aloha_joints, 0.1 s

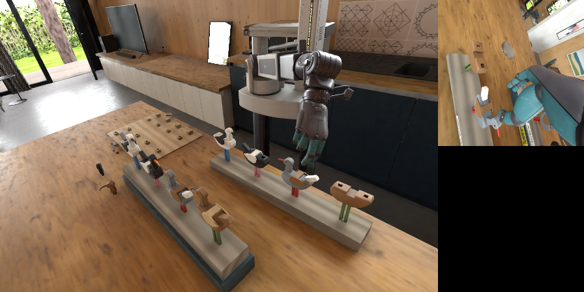R joints -48 103 109 -21 -73 10, 541 448 1142, 10 -25 -96, 84 54 -5, 52, tips 15 14 122, 24 81 123, 7 82 123, -9 32 79, -19 32 70. Torso joints 709. Base. Camera 1070 660 1541, -58 -60 -54, -66 74 -11
[-0.830, 1.803, 0.109, -0.368, -1.273, 0.177, 0.56, 0.015, 0.014, 0.122, 0.024, 0.081, 0.123, 0.007, 0.082, 0.123, -0.009, 0.032, 0.079, -0.019, 0.032, 0.070, 0.709, 0.000, 0.000, 0.000]

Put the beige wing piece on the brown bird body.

[-0.829, 1.804, 0.109, -0.368, -1.274, 0.179, 0.57, 0.015, 0.014, 0.122, 0.024, 0.081, 0.124, 0.007, 0.082, 0.123, -0.009, 0.031, 0.078, -0.018, 0.032, 0.070, 0.709, -0.001, -0.002, 0.000]
